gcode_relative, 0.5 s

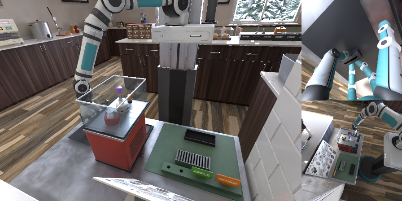R 512 -356 38, 0 0 -100, 100 -4 0, 18, tips 0 -18 146, 97 -31 141, 8 14 146, -9 14 146, -97 -32 142. Base. Camera 976 197 576, -79 -32 -53, -35 93 -4

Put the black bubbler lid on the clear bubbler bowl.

G91 G1 X0.4 Y-0.4 Z95.5 A0.0 B0.0 C0.0 S3.4
M100 (index) -5.4 1.5 2.8
M100 (middle) 1.2 -1.4 0.4
M100 (ring) -1.4 -0.1 0.1
